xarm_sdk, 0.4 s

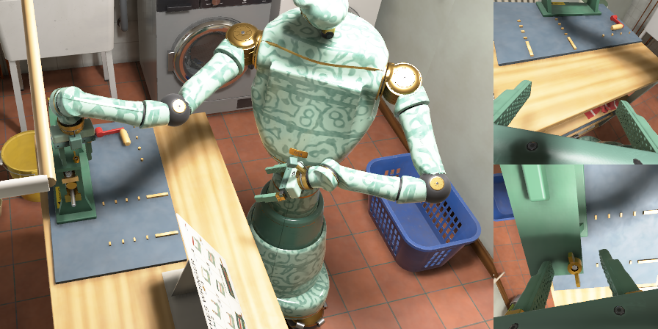R 480 -585 253, 0 0 -100, -65 76 0, 60. L 313 -64 183, 0 -85 -53, -100 -1 1, 110. Base. Camera 1549 125 1532, -69 -14 -71, -29 95 9
right.set_servo_cartesian([479.6, -585.1, 252.5, 180.0, -0.3, -139.5])
right.set_gripper_position(461)
left.set_servo_cartesian([313.3, -64.4, 182.9, 179.2, -58.2, -89.0])
left.set_gripper_position(850)
base.move(0.0, 0.0, 0.0)

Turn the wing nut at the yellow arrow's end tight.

right.set_servo_cartesian([468.7, -572.4, 260.4, 180.0, -0.3, -139.4])
left.set_servo_cartesian([313.3, -64.3, 182.9, 179.2, -58.2, -89.0])
